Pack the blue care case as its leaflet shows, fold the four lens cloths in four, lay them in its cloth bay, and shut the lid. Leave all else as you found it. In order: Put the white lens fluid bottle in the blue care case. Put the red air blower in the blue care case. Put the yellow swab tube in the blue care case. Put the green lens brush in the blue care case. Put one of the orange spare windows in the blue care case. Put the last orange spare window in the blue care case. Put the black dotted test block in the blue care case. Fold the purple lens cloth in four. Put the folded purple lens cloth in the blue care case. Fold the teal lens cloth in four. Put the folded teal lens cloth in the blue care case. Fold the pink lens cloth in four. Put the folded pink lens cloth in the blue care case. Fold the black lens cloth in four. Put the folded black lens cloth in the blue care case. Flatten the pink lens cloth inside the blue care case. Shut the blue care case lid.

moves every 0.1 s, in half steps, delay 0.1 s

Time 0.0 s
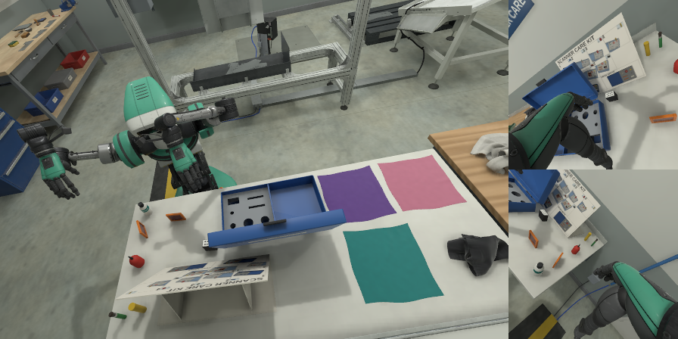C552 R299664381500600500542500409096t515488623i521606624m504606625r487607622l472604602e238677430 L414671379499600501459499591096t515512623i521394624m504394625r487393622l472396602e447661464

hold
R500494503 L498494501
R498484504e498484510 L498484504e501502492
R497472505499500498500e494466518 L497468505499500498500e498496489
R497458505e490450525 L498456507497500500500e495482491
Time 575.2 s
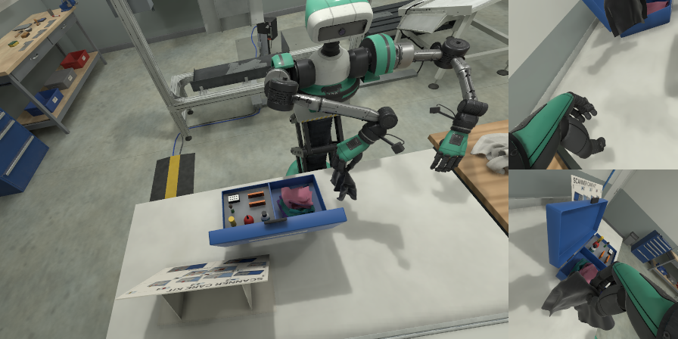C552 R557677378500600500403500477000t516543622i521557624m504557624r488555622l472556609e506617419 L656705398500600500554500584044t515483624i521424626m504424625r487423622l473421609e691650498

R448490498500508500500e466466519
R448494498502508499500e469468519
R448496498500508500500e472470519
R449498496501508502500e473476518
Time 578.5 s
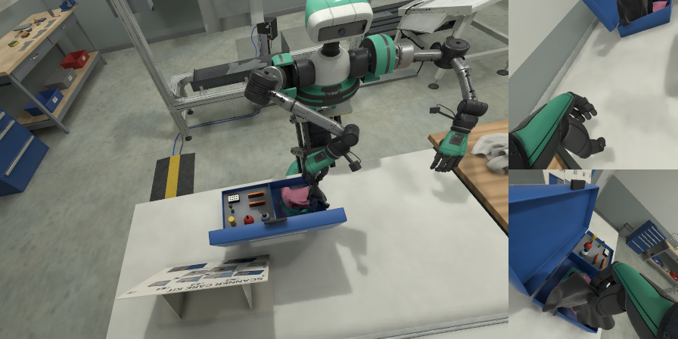C552 R532687374502600501401502488000t516543622i521557624m504557624r488555622l472556609e489613423 L656705398500600500554500584044t515483624i521424626m504424625r487423622l473421609e691650498

R477524498500500494500
R477522498500500494500
R477522498500500494500
R477522498500500494500
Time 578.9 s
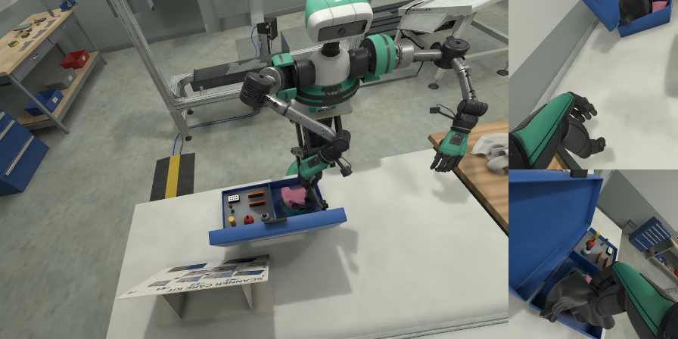C552 R527692374506600501401507488000t516543622i521557624m504557624r488555622l472556609e484616424 L656705398500600500554500584044t515483624i521424626m504424625r487423622l473421609e691650498

R475522498500500494500
R475520498
R475520498502500496500
R476520497500500494500
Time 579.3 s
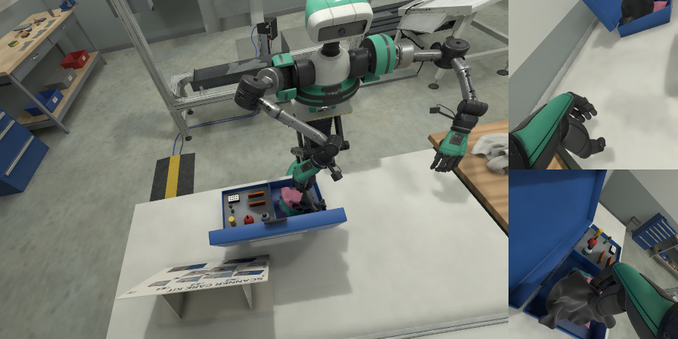C552 R523696373510600501401510488000t516543622i521557624m504557624r488555622l472556609e479618424 L656705398500600500554500584044t515483624i521424626m504424625r487423622l473421609e691650498

R475520498500500494500
R473520499500500494500e470526505
R472520498
R472520498500500494500
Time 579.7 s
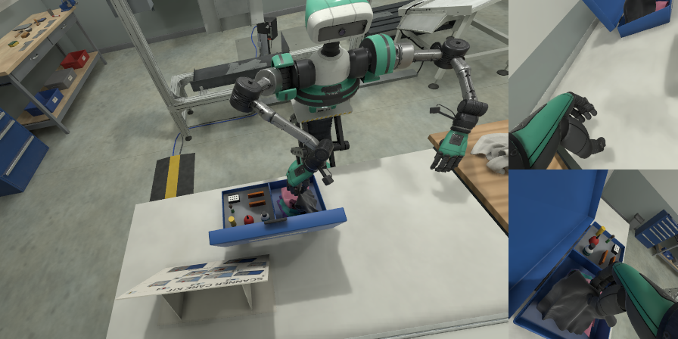C552 R518701373514599502402514488000t516543622i521557624m504557624r488555622l472556609e473622426 L656705398500600500554500584044t515483624i521424626m504424625r487423622l473421609e691650498

R473518497500500494500
R475518498500500494500e474520509
R473518497500500494500e469528510
R473518497500500494500e471524512
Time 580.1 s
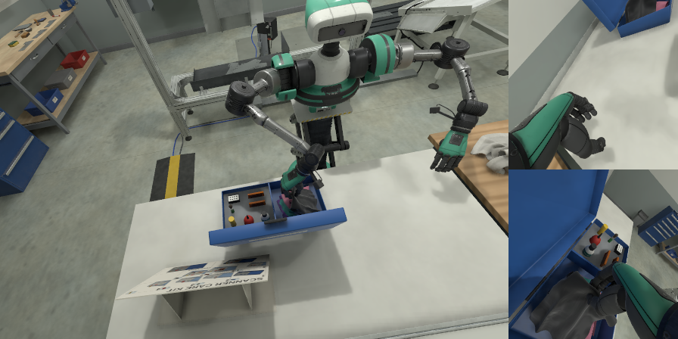C552 R512705372518598502402518488000t516543622i521557624m504557624r488555622l472556609e468626428 L656705398500600500554500584044t515483624i521424626m504424625r487423622l473421609e691650498

R476514497e481516509
R483512499500500497500
hold
R497500500
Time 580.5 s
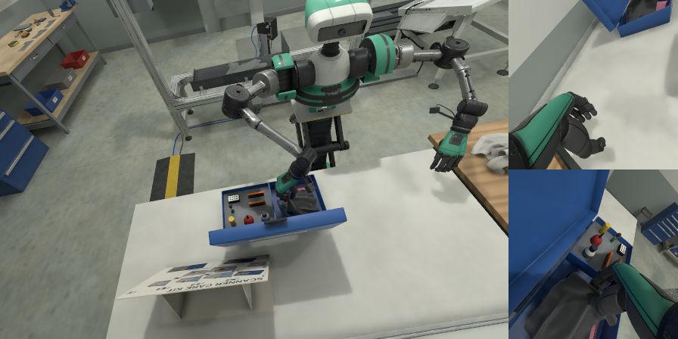C552 R508708371521598503403521488000t516543622i521557624m504557624r488555622l472556609e465629429 L656705398500600500554500584044t515483624i521424626m504424625r487423622l473421609e691650498

hold
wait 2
R497502500500500497500
R492504499500500494500
R489504499500500494500
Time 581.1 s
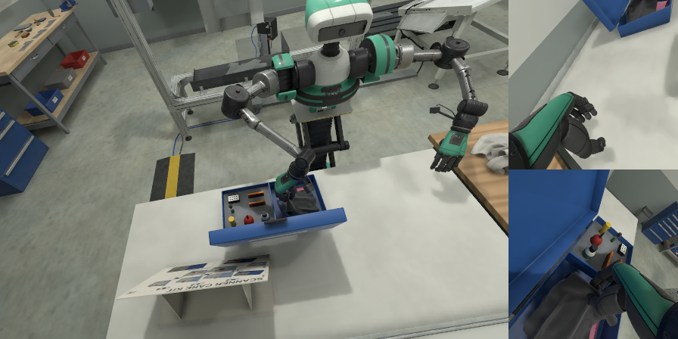C552 R508708371522598503403522488000t516543622i521557624m504557624r488555622l472556609e464629430 L656705398500600500554500584044t515483624i521424626m504424625r487423622l473421609e691650498

R489504499500500494500
R489504499500500494500
R487506500502500493500
R489506499500500494500
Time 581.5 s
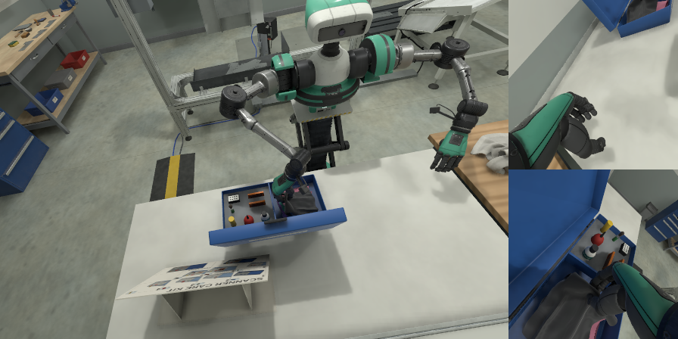C552 R506709371526597503404526488000t516543622i521557624m504557624r488555622l472556609e461630432 L656705398500600500554500584044t515483624i521424626m504424625r487423622l473421609e691650498

R489506499500500494500
R489504499500500494500
R490502501500500494500
R494502500
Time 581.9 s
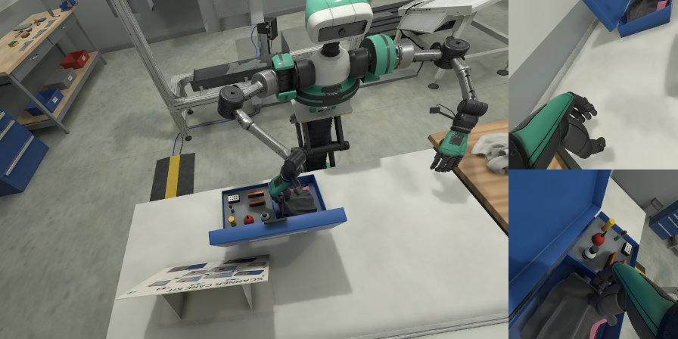C552 R504710371530595504405530488000t516543622i521557624m504557624r488555622l472556609e459631433 L656705398500600500554500584044t515483624i521424626m504424625r487423622l473421609e691650498

hold
hold
hold
R498498501500500503500
R497496503500500506500t500503498i499498499m500501500r499503500l500503500
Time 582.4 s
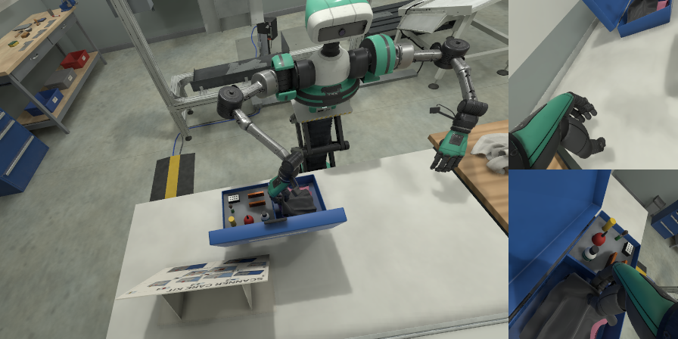C552 R503710371531595504406531488000t516543622i521557624m504557624r488555622l472556609e459631433 L656705398500600500554500584044t515483624i521424626m504424625r487423622l473421609e691650498

R496496501499500508500t500490501i500507501m500509501r499511501l498511501
R496498498499500508500t499479502i500516501m500514501r500515500l500518500
R496498498499500508500t499477502i500517501m500515501r500517499l500513500
R496496501499500508500l501509499
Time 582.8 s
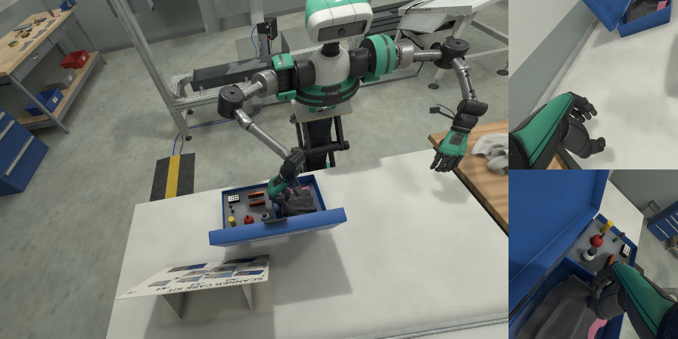C552 R502710371525597503404526488024t515529624i521568625m504568625r487567622l471570610e460631432 L656705398500600500554500584044t515483624i521424626m504424625r487423622l473421609e691650498

R496496501499500508500r500506500l501506499e500508497
R496498501499500508500
R496498501499500508500l501502500
R496496501498500510500
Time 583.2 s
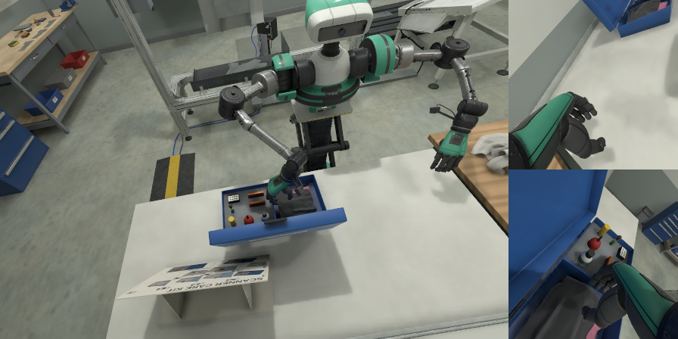C552 R501709371520598503403520488042t514518624i521575625m504575625r487576622l472578609e461632432 L656705398500600500554500584044t515483624i521424626m504424625r487423622l473421609e691650498

R496496501499500508500
R496498501499500508500
R494498500499500508500
R496498501499500508500
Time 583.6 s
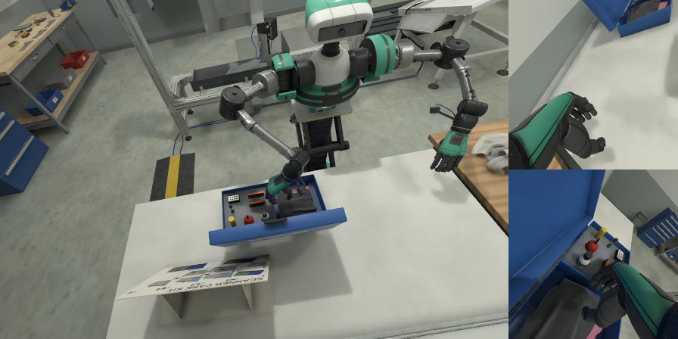C552 R500709371513599502402513488042t514518624i521575625m504575625r487576622l473578609e462631431 L656705398500600500554500584044t515483624i521424626m504424625r487423622l473421609e691650498

R496496501499500508500
R496496501499500508500
R496498501499500508500
R497498500499500508500
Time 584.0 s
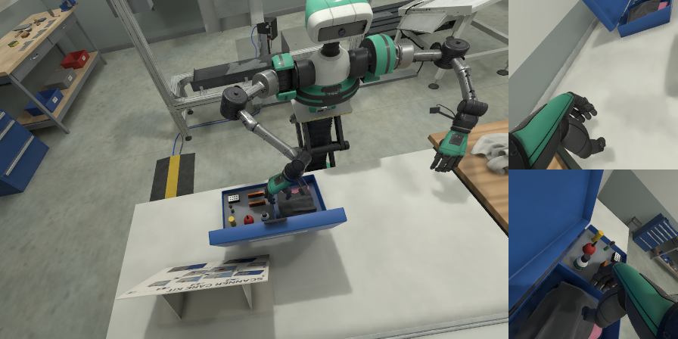C552 R499708371507600502401508488042t514518624i521575625m504575625r487576622l473578609e463630430 L656705398500600500554500584044t515483624i521424626m504424625r487423622l473421609e691650498

R497498500499500508500
R497498500498500510500
R497498500498500510500
R497496500498500507500
